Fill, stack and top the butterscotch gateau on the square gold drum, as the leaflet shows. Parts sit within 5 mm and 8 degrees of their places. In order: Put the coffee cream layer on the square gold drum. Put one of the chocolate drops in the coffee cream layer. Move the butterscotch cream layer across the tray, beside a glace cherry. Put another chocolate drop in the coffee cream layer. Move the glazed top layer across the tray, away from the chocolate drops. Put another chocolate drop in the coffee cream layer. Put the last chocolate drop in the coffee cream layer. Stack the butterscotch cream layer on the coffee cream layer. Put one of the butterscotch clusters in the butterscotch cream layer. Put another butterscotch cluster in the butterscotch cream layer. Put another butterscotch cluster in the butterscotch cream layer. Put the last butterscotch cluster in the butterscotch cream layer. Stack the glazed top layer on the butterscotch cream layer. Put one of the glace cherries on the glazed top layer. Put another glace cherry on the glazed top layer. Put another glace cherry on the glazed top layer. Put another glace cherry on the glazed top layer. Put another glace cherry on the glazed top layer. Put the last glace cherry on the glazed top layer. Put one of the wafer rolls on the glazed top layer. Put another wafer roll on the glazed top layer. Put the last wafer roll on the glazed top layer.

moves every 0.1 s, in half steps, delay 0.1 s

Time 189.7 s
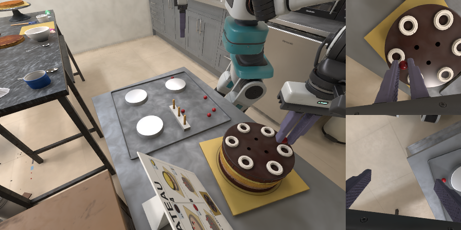C546 R513583501500600500492500400128e524529574 L579596318499600501403499525017e630512370

L503500494
hold
hold
L500510500
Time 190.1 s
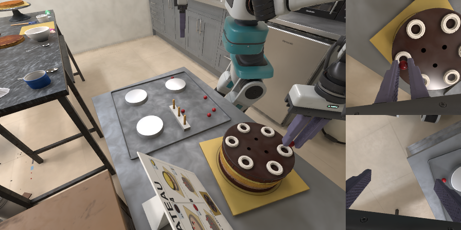C546 R513583501500600500492500400128e524529574 L580596316500600500403500525017e630512370

L500522500
L500526502
L500524502
L500520500
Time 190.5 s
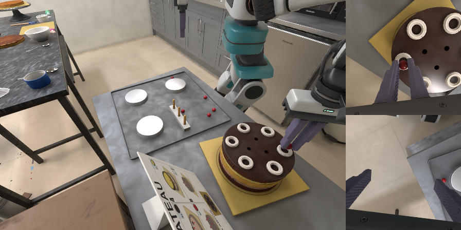C546 R513583501500600500492500400128e524529574 L580600316500600500403500525017e629514369

L500516500500500500514
L500510500
hold
hold
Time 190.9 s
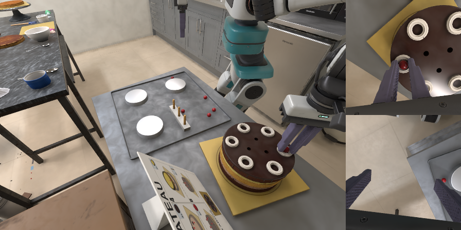C546 R513583501500600500492500400128e524529574 L580603316500600500403500525031e629514369

hold
hold
L500486500
L497472504500500500506
L482468530
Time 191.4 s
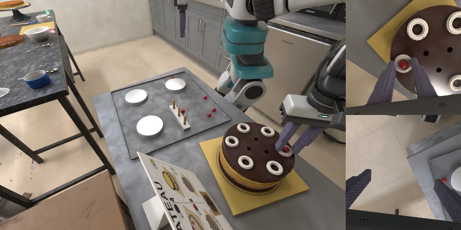C546 R513583501500600500492500400128e524529574 L580601316500600500403500525031e629513370

L461474559e506480513
L446488579e503486508
L438504592500500498500e496490501
L435508598
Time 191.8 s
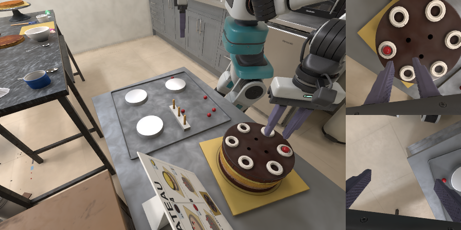C546 R513583502500600500492500400128e524529574 L570597331500600500403500525037e630509372

L435508598
L435508598
L433510597
L435510598e457506474
